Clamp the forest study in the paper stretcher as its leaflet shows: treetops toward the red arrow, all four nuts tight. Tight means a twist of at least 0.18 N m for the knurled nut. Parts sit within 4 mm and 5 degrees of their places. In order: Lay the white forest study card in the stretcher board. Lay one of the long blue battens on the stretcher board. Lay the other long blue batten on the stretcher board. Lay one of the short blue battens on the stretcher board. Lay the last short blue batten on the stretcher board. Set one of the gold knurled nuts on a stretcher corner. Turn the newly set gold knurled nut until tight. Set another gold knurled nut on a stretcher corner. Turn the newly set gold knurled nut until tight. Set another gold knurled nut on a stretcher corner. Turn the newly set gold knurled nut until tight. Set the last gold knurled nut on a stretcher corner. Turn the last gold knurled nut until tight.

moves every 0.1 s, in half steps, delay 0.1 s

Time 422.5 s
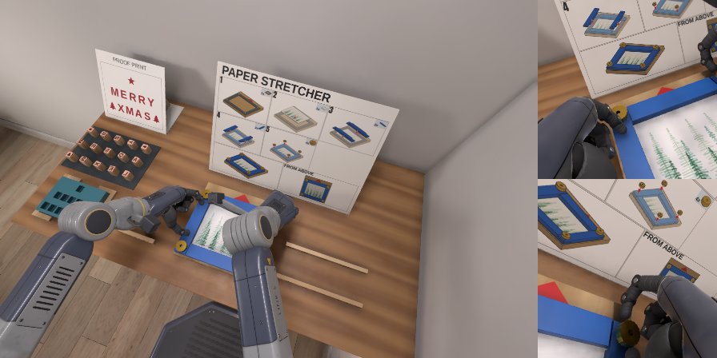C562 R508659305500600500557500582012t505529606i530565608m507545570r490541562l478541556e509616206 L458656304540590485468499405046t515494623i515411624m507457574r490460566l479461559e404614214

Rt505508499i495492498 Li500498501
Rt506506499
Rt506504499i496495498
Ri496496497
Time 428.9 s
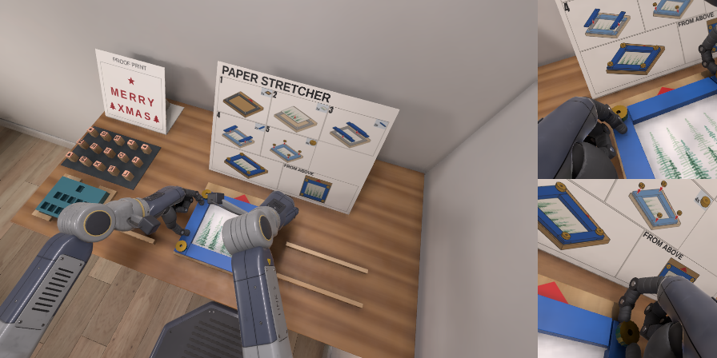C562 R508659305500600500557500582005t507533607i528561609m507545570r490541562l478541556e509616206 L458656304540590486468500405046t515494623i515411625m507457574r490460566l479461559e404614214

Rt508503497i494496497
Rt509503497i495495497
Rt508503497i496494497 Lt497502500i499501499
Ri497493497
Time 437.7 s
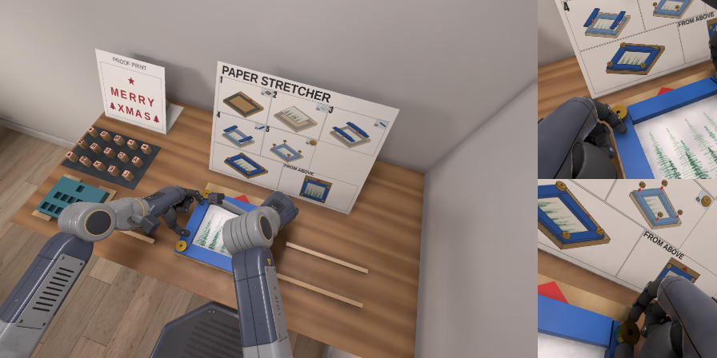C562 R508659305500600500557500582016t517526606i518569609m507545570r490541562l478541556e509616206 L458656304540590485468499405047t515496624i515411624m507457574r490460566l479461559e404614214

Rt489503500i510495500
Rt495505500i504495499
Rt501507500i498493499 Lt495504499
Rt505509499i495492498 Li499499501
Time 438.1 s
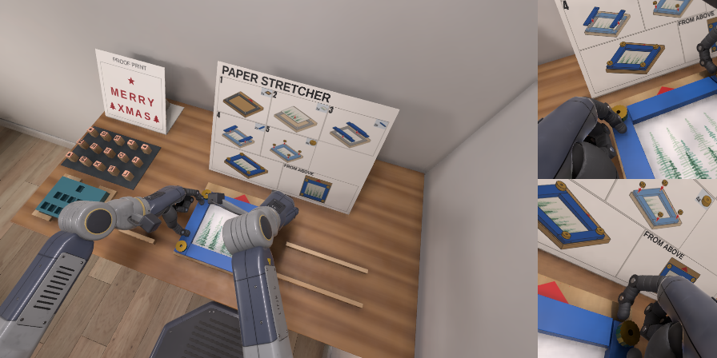C562 R508659305500600500557500582010t504529606i531564608m507545570r490541562l478541556e509616206 L458656304540590485468498405047t516496624i515410623m507457574r490460566l479461559e404614214

Rt506506499
hold
Rt506504498i496495497
Rt506504498i495496497
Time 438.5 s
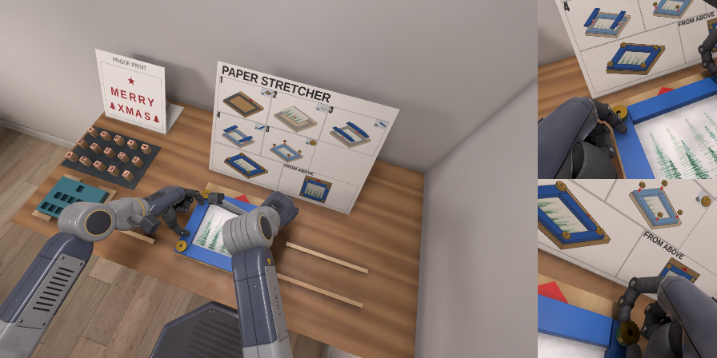C562 R508659305500600500557500582005t506533607i529561609m507545570r490541562l478541556e509616206 L458656304540590486468499405047t516496623i515411624m507457574r490460566l479461559e404614214

Rt507503497i494496497
Rt508503497i494496497
Rt509503497i495495497
Rt508503497i495494497
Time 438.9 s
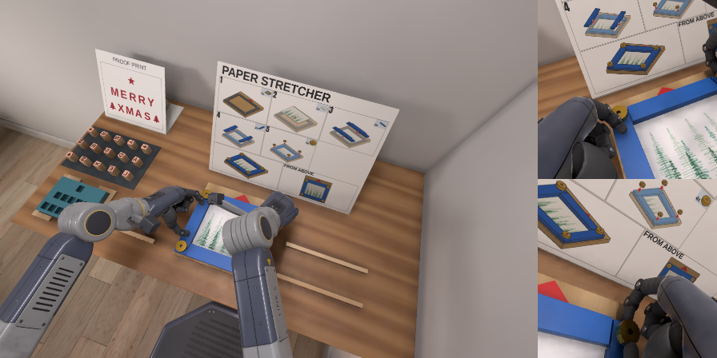C562 R508659305500600500557500582008t510532607i524565609m507545570r490541562l478541556e509616206 L458656304540590486468499405047t516496623i515411624m507457574r490460566l479461559e404614214

Rt507504497
Rt503498500i497499500
Rt501497500i499502500 Lt495503500
Rt501496500i500503500
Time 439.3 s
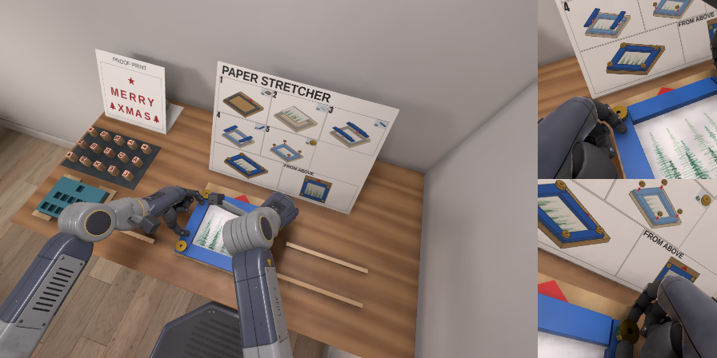C562 R508659305500600500557500582011t517530607i518566609m507545570r490541562l478541556e509616206 L458656304540590486468499405048t516496623i515411624m507457574r490460566l479461559e404614214

Rt499498499i503503499
Rt493499499i507501499 Lt495503500
Rt488502500i511498500
Rt487503500i511495500
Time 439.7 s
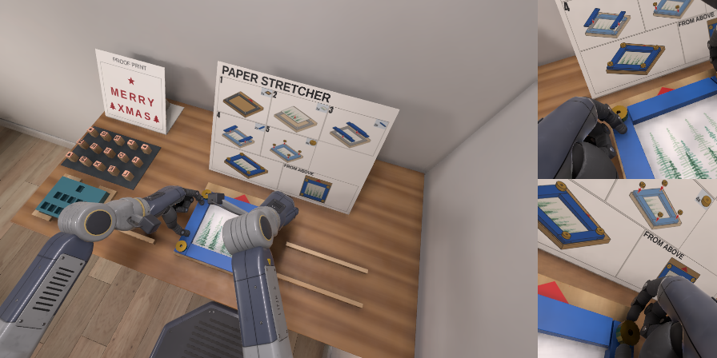C562 R508659305500600500557500582016t516526606i520569608m507545570r490541562l478541556e509616206 L458656304540590486468499405047t516496624i515411624m507457574r490460566l479461559e404614214

Rt493504500i507494500
Rt499506499i501493499
Rt504508499i496492499
Rt505508499i495493498
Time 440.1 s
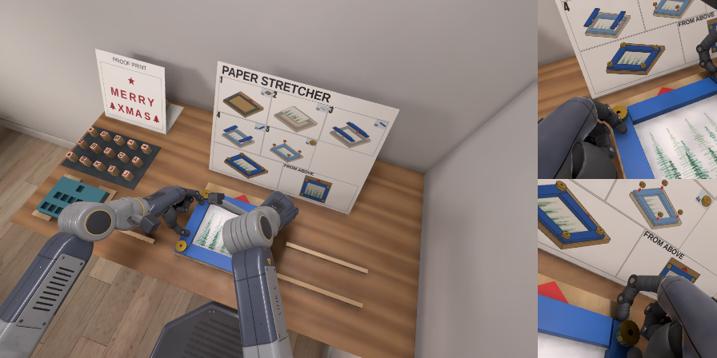C562 R508659305500600500557500582008t504531606i531562608m507545570r490541562l478541556e509616206 L458656304540590485468499405047t516496624i515411624m507457574r490460566l479461559e404614214

Rt505505499 Lt495503499
Rt505504499i496496498
Rt506503498i495496498
Rt507503498
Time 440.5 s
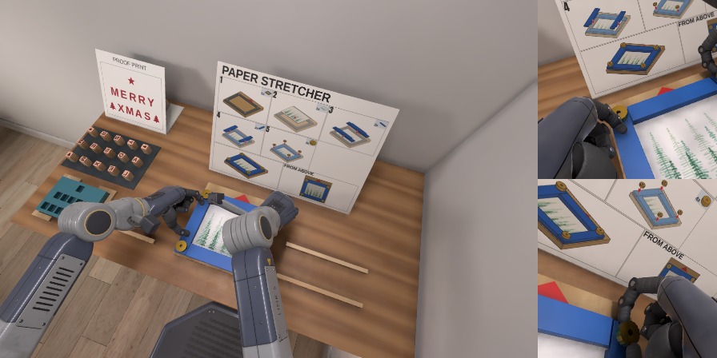C562 R508659305500600500557500582005t506533607i528561609m507545570r490541562l478541556e509616206 L458656304540590486468499405047t516496624i515411624m507457574r490460566l479461559e404614214

Rt508503497i494496497
Rt508503497i494495497
Rt508503497
Rt507503497i496493497
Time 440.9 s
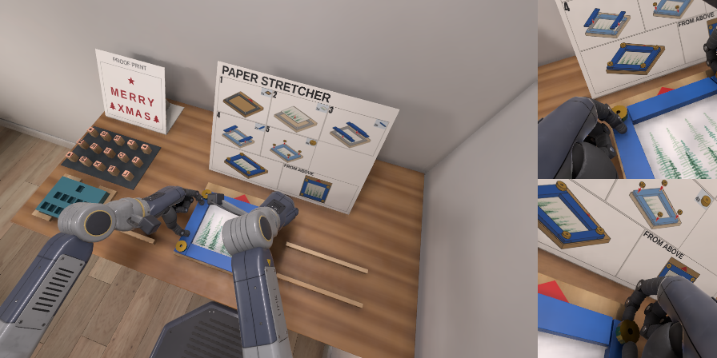C562 R507659305500600500557500583008t512532607i522565609m507545570r490541562l478541556e509616206 L458656304540590486468499405047t516496623i515410624m507457574r490460566l479461559e404614214

hold
Rt502497499i498501499
Rt501496499i500504499 Lt495502500
Rt499497500i501504500
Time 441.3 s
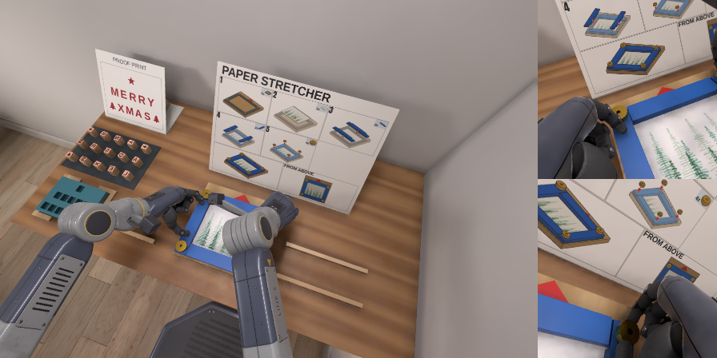C562 R508659305500600500557500582011t518529607i517565609m507545570r490541562l478541556e509616206 L458656304540590486468499405047t515496623i515411624m507457574r490460566l479461559e404614214

Rt495499500i505502500
Rt490501500i510498500
Rt487502500i512496500
Rt490503500i509495500
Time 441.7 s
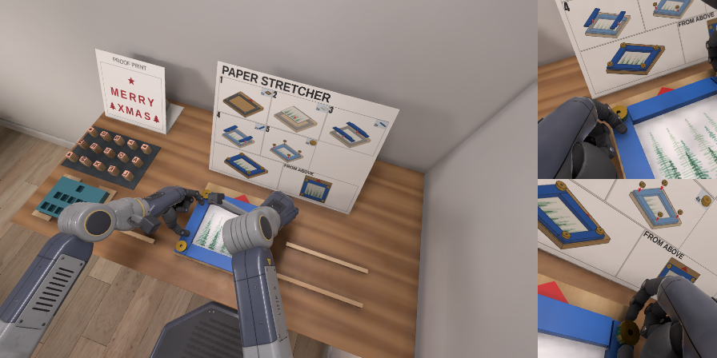C562 R508659305500600500557500582015t513527606i523568609m507545570r490541562l478541556e509616206 L458656304540590486468499405047t515496624i515411624m507457574r490460566l479461559e404614214

Rt496505500i503494500
Rt503507499i498493498
Rt505509499i495492498
Rt506506499
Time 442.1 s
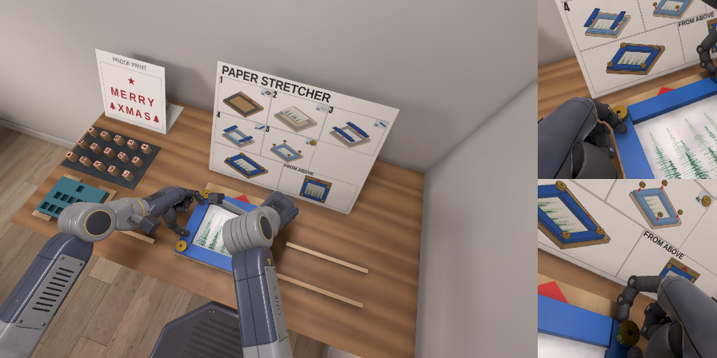C562 R508659305500600500557500582007t505532606i530561608m507545570r490541562l478541556e509616206 L458656304540590486468499405047t515496624i515411624m507457574r490460566l479461559e404614214

Rt505504499i496495498
Rt506503498i495496497
Rt507503498i495496497
Rt507503497i494496497 Li499499499
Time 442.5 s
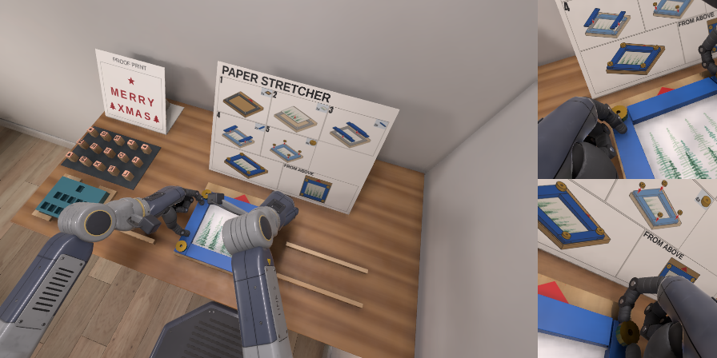C562 R508659305500600500557500582006t507533607i528561609m507545570r490541562l478541556e509616206 L458656304540590486468499405047t515496624i515411624m507457574r490460566l479461559e404614214

Rt508503497i495495497
Rt508503497i495494497
Rt507503497i495493497
Rt506504497
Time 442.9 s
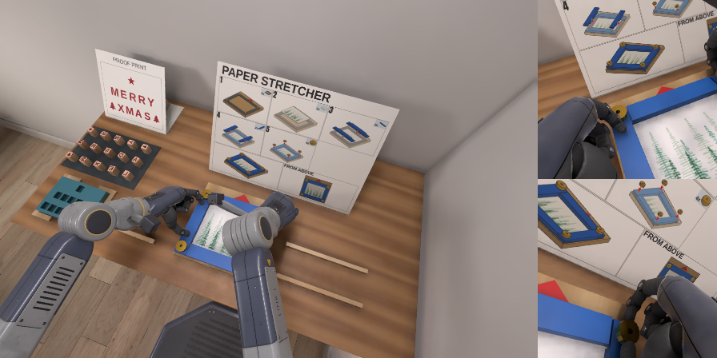C562 R508659305500600500557500582009t514531607i522565609m507545570r490541562l478541556e509616206 L458656304540590485468499405047t515496624i515410623m507457574r490460566l479461559e404614214

Rt502498499i498499499 Li500500501
Rt501497500i500503500
Rt500496500i500504500 Li500501501
Rt497498500i503503500 Lt495503500
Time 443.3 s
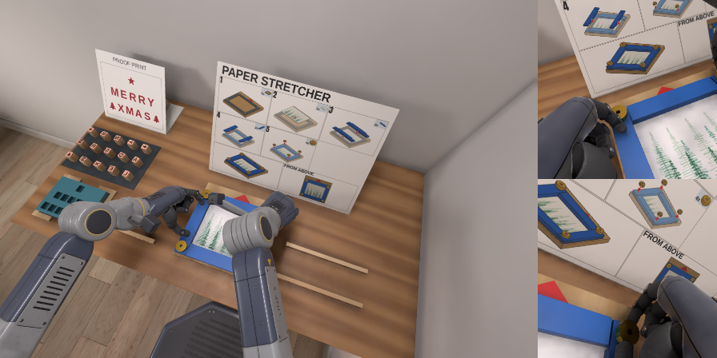C562 R508659305500600500557500582012t518528607i518566609m507545570r490541562l478541556e509616206 L458656304540590485468499405047t516496624i515410624m507457574r490460566l479461559e404614214

Rt492500500i508500500
Rt488502500i512497500 Li499500501
Rt488503500i511495500
Rt493504499i505494499
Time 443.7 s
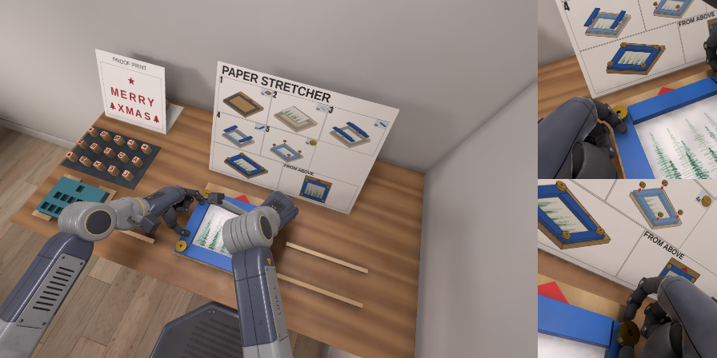C562 R508659305500600500557500582014t511527607i525568609m507545570r490541562l478541556e509616206 L458656304540590485468499405047t516496624i515411624m507457574r490460566l479461559e404614214

Rt500506499i499493498
Rt505508499i496492498
Rt506507499i495493498 Li499499500
Rt505505499i496495498
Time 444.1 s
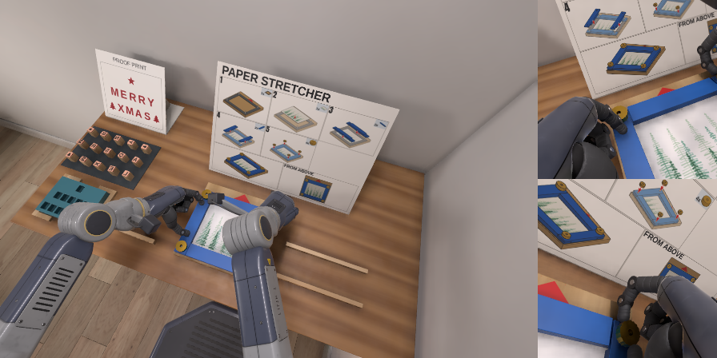C562 R508659305500600500557500582005t505533606i530561608m507545570r490541562l478541556e509616206 L458656304540590486468500405047t516496624i515411625m507457574r490460566l479461559e404614214

Rt505504499i496496498 Li499499499
Rt506503498i495496498
Rt507503498i495496498
Rt508503497i494496497
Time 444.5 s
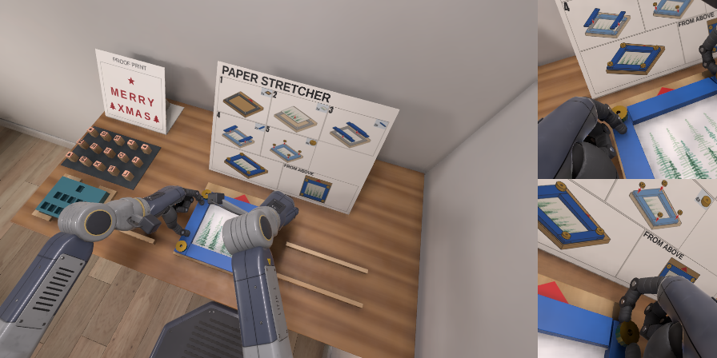C562 R508659305500600500557500582006t507533607i527562609m507545570r490541562l478541556e509616206 L458656304540590485468499405047t515496624i515411624m507457574r490460566l479461559e404614214

Rt509503497i495495497
Rt508503497i495494497
Rt506504497
Rt503498499i497499499
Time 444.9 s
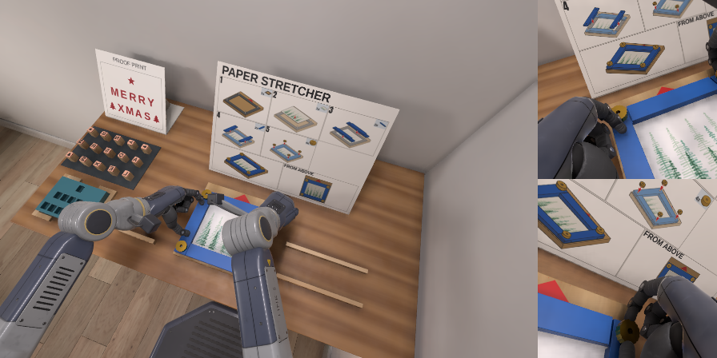C562 R508659305500600500557500582009t515531607i520565609m507545570r490541562l478541556e509616206 L458656304540590485468499405047t515496624i515410624m507457574r490460566l479461559e404614214

Rt502497499i499501499
Rt501497499i499504499 Li500500501
Rt499498500i501503500
Rt494499500i506501500 Lt495503499
